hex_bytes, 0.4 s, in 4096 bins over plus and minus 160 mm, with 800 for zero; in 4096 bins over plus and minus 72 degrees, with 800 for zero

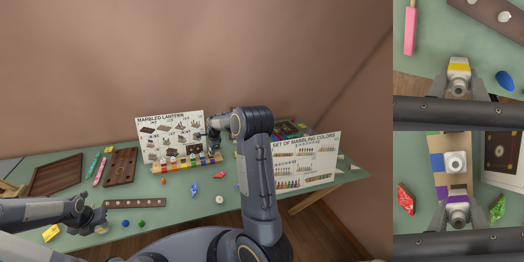R 96 640 520, 1 100 0, -21 0 98, 31. L -415 690 140, 0 100 0, 92 0 39, 32. Base. Camera 734, 0 67 74, 100 0 0

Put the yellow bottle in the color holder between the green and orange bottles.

80480C8247FF80D800C448017FC7FE800800800C44800800800
